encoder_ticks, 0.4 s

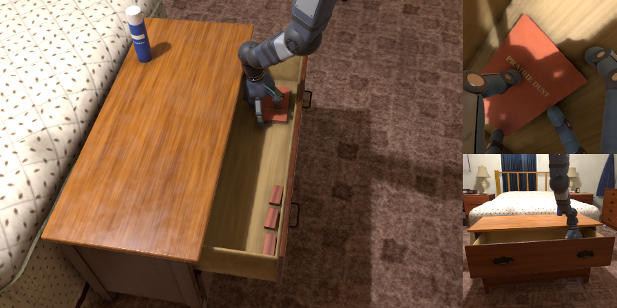R joints -3 3 53 21 -59 -50, 238 -61 26, -7 -19 -98, 81 56 -16, 52, tips 0 -43 147, 79 0 147, -1 25 145, -89 0 145. Torso joints 497. Base. Camera -480 729 1158, 46 -40 -80, -70 -71 -5
2017,2087,2651,2285,1375,1475,52,0,-43,147,79,0,147,-1,25,145,-89,0,145,497,0,0,2048

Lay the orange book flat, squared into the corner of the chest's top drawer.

2032,2094,2641,2286,1375,1459,59,0,-43,147,72,0,147,0,32,147,-83,0,146,497,0,0,2048
